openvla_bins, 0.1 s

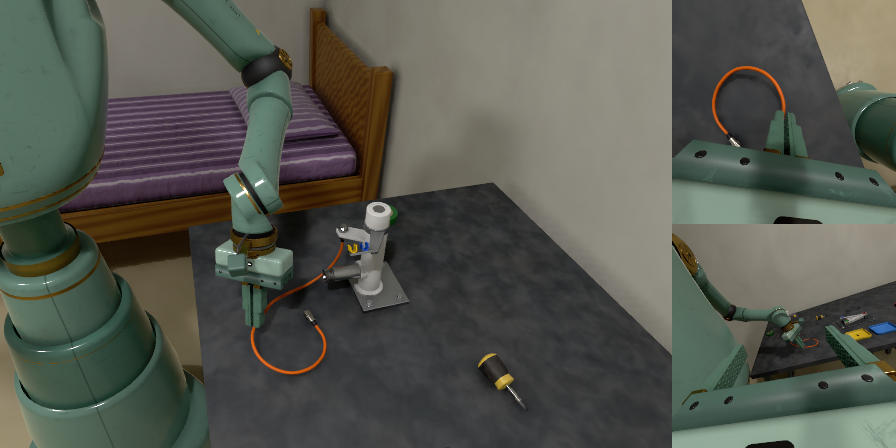R -490 -18 440, 93 -12 34, 33 68 -66, 110. L -131 151 732, -5 94 35, -95 -16 28, 4. Camera 624, 5 -78 -62

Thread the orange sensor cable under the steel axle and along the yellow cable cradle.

128 128 128 128 128 128 255 140 134 121 129 121 119 1
